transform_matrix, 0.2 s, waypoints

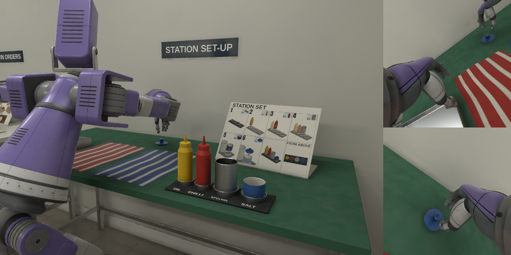R 673 22 88, 0 0 -100, 100 1 0, 42, tips 15 18 124, 24 75 125, 6 75 125, -10 40 66. L 448 313 163, 0 0 -100, -100 -1 0, 70, tips 15 -4 125, 24 -88 126, 6 -89 126, -10 -40 66. Base. Camera -584 -844 402, 87 46 -19, 47 -88 0
right matrix: -0.006 1.000 -0.001 0.673 1.000 0.006 -0.001 0.022 -0.001 -0.001 -1.000 0.088; gripper: 0.042; thumb: 0.015 0.018 0.124; index: 0.024 0.075 0.125; middle: 0.006 0.075 0.125; ring: -0.010 0.040 0.066
left matrix: 0.005 -1.000 0.000 0.448 -1.000 -0.005 0.000 0.313 0.000 0.000 -1.000 0.163; gripper: 0.070; thumb: 0.015 -0.004 0.125; index: 0.024 -0.088 0.126; middle: 0.006 -0.089 0.126; ring: -0.010 -0.040 0.066
base: 0.000 0.000 0.000

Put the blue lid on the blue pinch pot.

right matrix: -0.006 1.000 0.004 0.676 1.000 0.006 0.003 0.024 0.003 0.004 -1.000 0.087; thumb: 0.014 0.018 0.124
left index: 0.024 -0.089 0.126
